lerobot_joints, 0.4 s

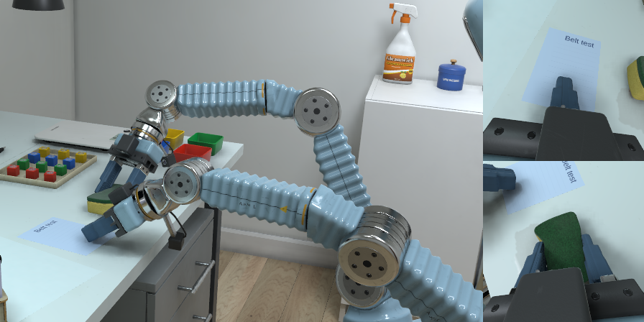R joints 67 7 31 79 22 66 -74, 493 -507 777, 62 30 -73, 43 -90 0, 52. L joints -50 63 2 41 -21 38 9, 585 -372 769, 55 -60 -58, -74 -67 0, 0. Torso joints 212. Camera 976 755 1320, -50 -81 -32, -86 51 6
{"right_j1.pos": 66.8, "right_j2.pos": 6.8, "right_j3.pos": 30.5, "right_j4.pos": 79.5, "right_j5.pos": 22.0, "right_j6.pos": 65.8, "right_j7.pos": -74.0, "right_grip.pos": 55, "left_j1.pos": -50.5, "left_j2.pos": 63.2, "left_j3.pos": 1.9, "left_j4.pos": 40.6, "left_j5.pos": -21.3, "left_j6.pos": 37.7, "left_j7.pos": 8.7, "left_grip.pos": 0, "t1.pos": 212.1}

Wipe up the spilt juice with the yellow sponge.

{"right_j1.pos": 60.8, "right_j2.pos": 16.9, "right_j3.pos": 30.2, "right_j4.pos": 60.4, "right_j5.pos": 13.7, "right_j6.pos": 73.5, "right_j7.pos": -66.9, "right_grip.pos": 52, "left_j1.pos": -50.4, "left_j2.pos": 63.6, "left_j3.pos": 2.0, "left_j4.pos": 40.4, "left_j5.pos": -21.2, "left_j6.pos": 38.2, "left_j7.pos": 8.6, "left_grip.pos": 0, "t1.pos": 211.8}
